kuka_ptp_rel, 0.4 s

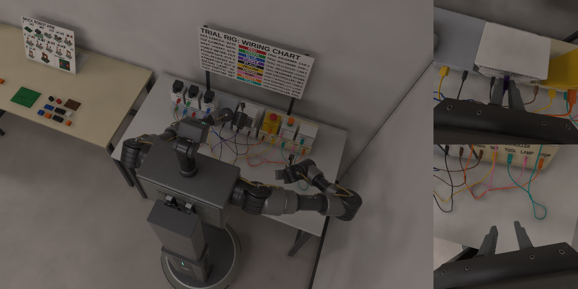R joints 59 70 -87 131 -54 -35 112, 390 -342 212, 34 16 -93, 42 -91 0, 36. L joints 48 -6 -53 60 -38 -72 89, 644 -37 174, 50 0 -87, 0 -100 0, 12. Torso joints 928. Base. Camera -399 -306 1874, 44 19 -88, 37 -93 -1

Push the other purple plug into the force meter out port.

R: PTP_REL {A1 0.11, A2 -0.26, A3 0.02, A4 -0.38, A5 -0.16, A6 0.22, A7 0.03}
L: PTP_REL {A1 1.29, A2 -0.45, A3 -0.45, A4 -2.93, A5 1.13, A6 2.16, A7 -1.27}
L: GRIP(0.0)
SET_base({forward -0.3, left 0.0, turn_left 0.00})
